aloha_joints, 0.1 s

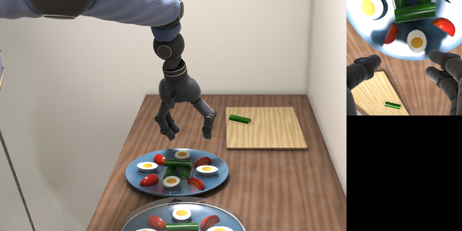R joints 108 60 -120 123 -59 -6 5, 674 -311 947, 21 17 -96, -80 59 -8, 77, tips 0 -50 176, 15 49 178, -15 49 178. Torso joints 729. Base. Camera 368 -1654 1529, 18 91 -36, 98 -21 -3
[1.892, 1.050, -2.089, 2.146, -1.037, -0.104, 0.095, 0.50, 0.000, -0.050, 0.176, 0.015, 0.049, 0.178, -0.015, 0.049, 0.178, 0.729, 0.000, 0.000, 0.000]

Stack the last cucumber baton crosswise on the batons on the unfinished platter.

[1.808, 0.912, -1.972, 2.129, -1.180, -0.248, 0.277, 0.50, 0.000, -0.050, 0.176, 0.015, 0.049, 0.178, -0.015, 0.048, 0.178, 0.730, 0.000, 0.000, -0.001]
